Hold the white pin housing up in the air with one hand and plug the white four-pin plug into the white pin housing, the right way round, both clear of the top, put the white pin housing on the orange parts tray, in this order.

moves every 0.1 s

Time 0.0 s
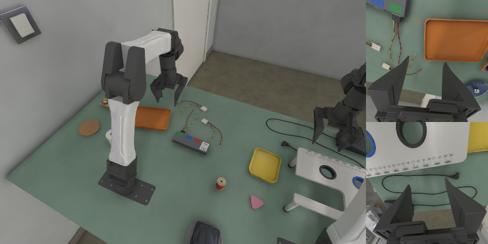C551 R620634333499600498407500536075 L482637387500600498407501537075

R500500500500500500460 L500500500500500500465
R495496500503501500460 L504500499500497500500
R487489499507503499460 L509501497499493500500
R479480497512505498500 L514502495499488500500
R472472495517506497500 L520502493499484500500
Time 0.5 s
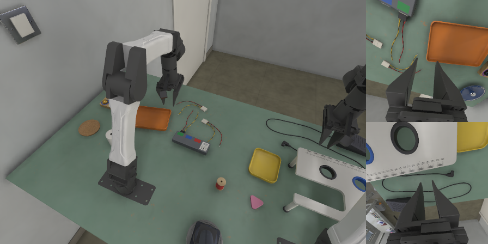C551 R614628332500600509409497540022 L486638386500600497403501526040

R468472494519507498500 L523501492499481500500
R467477493520508499500 L523501492498480500500
R468485495520508500500 L523500493498480499500
R469491498519508500500 L523499494499480499500
R469496504520509501500 L524498495499479499500
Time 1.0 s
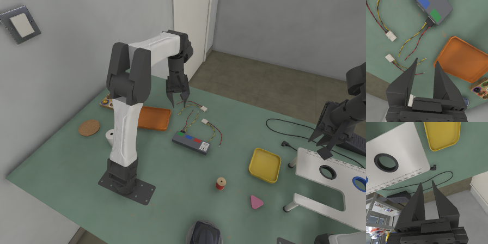C551 R598619330506591540415484550022 L497637382502600495400502492040

R469500510520509501500 L524497496499479499500
R470504515520509502500 L524498497499480499500
R470506519520509502500 L524499498499480499500
R469506523520509503500 L524501499499480499500
R469506527520508503500 L523502500499480499500
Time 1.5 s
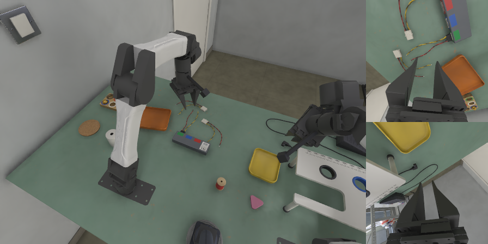C551 R583621339511574566424463554022 L508637381505600496409503458040

R469506529519508504500 L523504501499480499500
R467506529519508504500 L523506502498480500500
R466503527519508504500 L523509503498480500500
R463500526519508504500 L523512503498479500500
R462498522519508505500 L520516503498481501500
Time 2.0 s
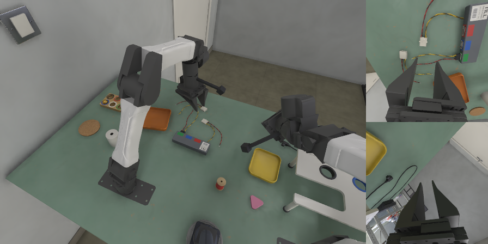C551 R567623353519550585435442548022 L519640382507600495429502430040

R461496519519507505500 L516522503498484501500
R462494514519507505500 L510525501498490501500
R462491511519507506500 L505523499498495501500
R466489506517507506500 L502516499
R471489503516507506500
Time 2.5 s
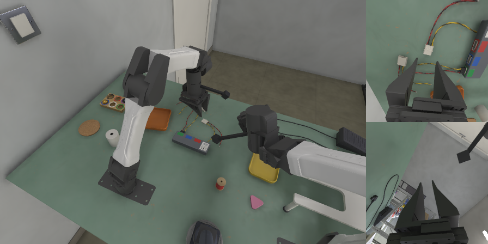C551 R549618359527523594446423535022 L522649383507600494438500422040

R478491500512506505500
R484495498508504504500
R490498498504502502500
hold
hold
hold
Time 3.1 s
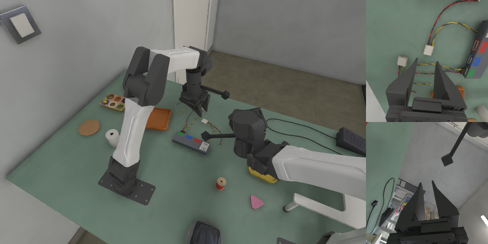C551 R544616358530515594452418529022 L522649383507600494438500422040

L500506498501501500500
L500510498502502501500
L500514497502503502500
L502515497503504501500
L502518498502504501500
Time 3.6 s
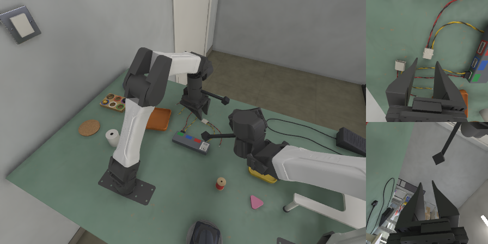C551 R544616358530515594452418529022 L523655382505600498435502424040

L500520498501503501500
L499517499501501502500
L497515498500501502500
L497510498
hold
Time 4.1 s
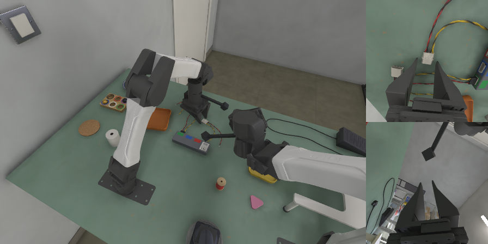C551 R544616358530515594452418529022 L522660382504600499433502425040

L499508497499500502470
hold
hold
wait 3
L499498499500500500500
R498500500502501501500 L501488500
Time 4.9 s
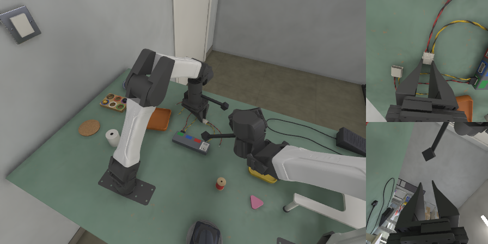C551 R544616358531515594452417529022 L522659382504600499434502425020

R491498501505503503500 L502482499500501500500
R486497501508504505500 L503478501501500499500
R488498501507503504500 L507471499499497496500
R494498500 L513464495496494492500
R499498500501501501500 L520463490493492489500
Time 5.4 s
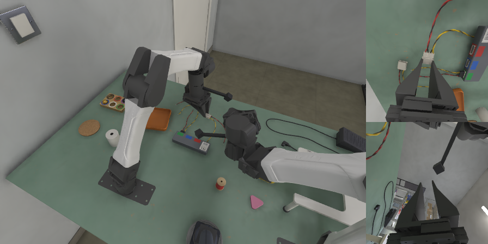C551 R540615358534509594457413524022 L525647380510599495437502422020

L524467486491491488500
R499500500 L525465484490490486500
L524461482490491485500
L523456483490492484500
L521456485490493485500
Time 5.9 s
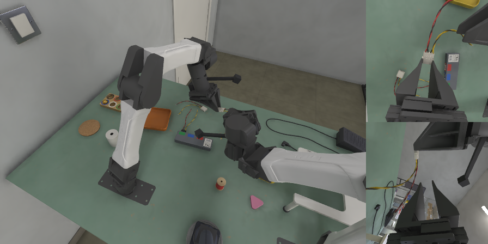C551 R540615358534509594457413524022 L536630373534592481450500413020

L516460490490492487500
L511467494491493490500
L508475495494495492500
L505482497496496494500
L502488499498498496500
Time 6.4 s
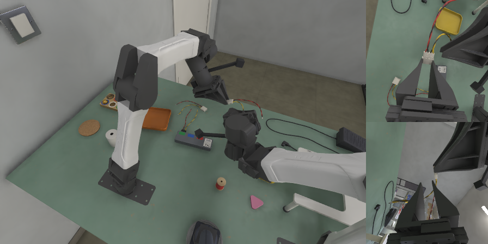C551 R540615358534509594457413524022 L541618370548584474458496409020

hold
hold
hold
hold
R500493504502498501500
R501487509503497501500
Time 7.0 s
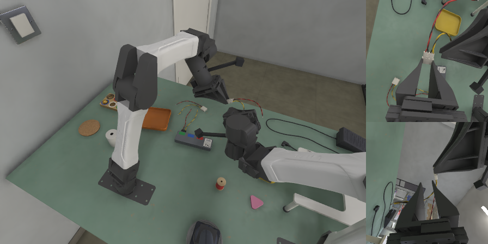C551 R540614359533508594457412522022 L541618370548584474458496409020

R501486515504495501500
R503490519504495501500
R503494518
R502498512
R500500506
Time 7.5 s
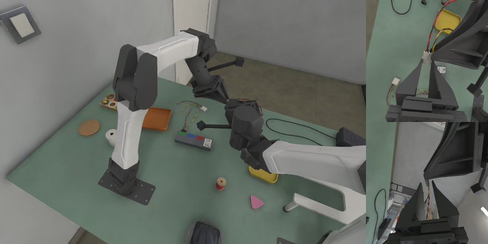C551 R541610366528504596457411516022 L541618370548584474458496409020

hold
hold
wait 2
R501502504498500500500
R502502505497501500500
R502501506497501500500
